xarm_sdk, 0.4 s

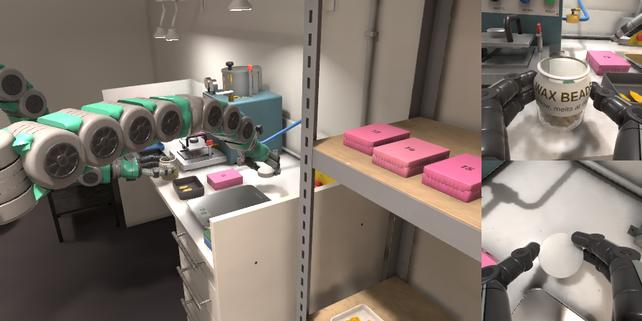R 1021 -66 62, 67 9 -74, 26 -96 12, 42, tips 0 -34 145, 12 19 146, -12 31 146. L 854 230 44, 89 -43 -14, -44 -90 0, 56, tips 0 37 145, 12 -35 146, -12 -36 146. Camera 191 -751 542, 67 64 -39, 68 -73 -4
right.set_servo_cartesian([1020.6, -65.8, 62.1, 171.0, -41.4, 21.4])
right.set_gripper_position(282)
right.move_thumb(0.0, -33.7, 145.1)
right.move_index(11.5, 19.3, 146.4)
right.move_middle(-11.5, 31.0, 146.4)
left.set_servo_cartesian([854.4, 230.1, 44.4, -179.7, -81.7, -26.2])
left.set_gripper_position(376)
left.move_thumb(0.0, 37.4, 145.1)
left.move_index(11.5, -35.3, 146.5)
left.move_middle(-11.5, -35.7, 146.3)

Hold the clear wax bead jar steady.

right.set_servo_cartesian([1014.1, -59.0, 70.0, 171.1, -41.1, 21.3])
right.set_gripper_position(184)
right.move_thumb(0.0, -25.7, 143.6)
right.move_index(11.5, 12.8, 143.8)
right.move_middle(-11.5, 24.4, 144.9)
left.set_servo_cartesian([854.4, 230.0, 44.4, -179.6, -81.7, -26.2])
left.set_gripper_position(278)
left.move_thumb(0.0, 5.6, 135.2)
left.move_index(11.5, -9.6, 139.7)
left.move_middle(-11.5, -10.0, 139.4)
